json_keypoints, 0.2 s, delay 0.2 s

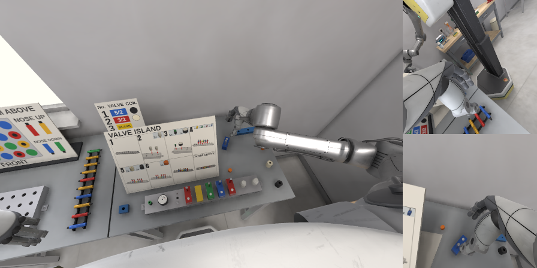R 558 -231 161, 6 33 -94, 98 -21 -1, 73, tips 11 6 134, 26 95 136, 7 95 135, -11 43 71. L 256 463 202, 0 0 -100, 36 93 0, 45, tips 14 -20 134, 26 -81 136, 6 -81 135, -11 -44 71. Base. Head -11 54. Camera 125 -13 752, 57 -11 -81, -19 -98 0
{"right": {"points": [550.7, -270.3, 274.4, 512.4, -221.7, 161.6, 603.3, -240.8, 160.8], "thumb": [11.3, 6.3, 133.8], "index": [25.7, 95.4, 135.5], "middle": [7.0, 95.4, 135.5], "ring": [-10.5, 43.4, 71.5]}, "left": {"points": [255.8, 463.4, 322.1, 267.5, 493.5, 202.1, 244.0, 433.1, 202.1], "thumb": [13.6, -20.3, 133.7], "index": [25.8, -81.2, 135.7], "middle": [6.4, -81.5, 134.8], "ring": [-10.6, -43.5, 71.2]}, "base": [0.0, 0.0, 0.000], "head": [-0.189, 0.949]}

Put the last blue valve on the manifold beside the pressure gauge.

{"right": {"points": [537.1, -267.9, 202.5, 516.8, -208.5, 90.1, 597.9, -254.0, 89.9], "thumb": [11.6, 6.0, 133.8], "index": [25.7, 95.1, 135.5], "middle": [7.0, 95.2, 135.5], "ring": [-10.5, 43.4, 71.6]}, "left": {"points": [256.0, 464.1, 321.7, 267.8, 494.0, 201.6, 244.2, 433.6, 201.8], "thumb": [13.2, -19.7, 133.9], "index": [26.0, -81.6, 135.6], "middle": [6.4, -82.2, 134.7], "ring": [-10.5, -43.5, 71.3]}, "base": [-0.1, 0.0, 0.000], "head": [-0.188, 0.948]}
